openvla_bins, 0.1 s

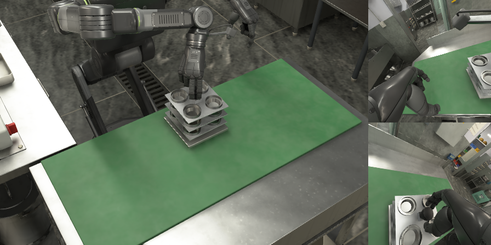R 39 -102 1363, -1 70 72, -16 71 -69, 39, tips 7 19 124, 26 73 125, 6 74 125, -10 40 58, -22 41 52. L 187 -280 1467, -13 80 59, -79 -44 42, 44, tips 15 -6 124, 15 -87 125, 6 -43 74, -10 -40 66, -21 -39 59. Base. Camera 1079, 1 -70 -72

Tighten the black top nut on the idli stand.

128 128 128 128 128 128 136 128 128 128 128 128 128 128 128 128 128 128 127 129 127 130 128 128 128 128 128 128 116 128 128 128 128 128 128 128 128 128 128 128 128 128 128 128 128 128 128
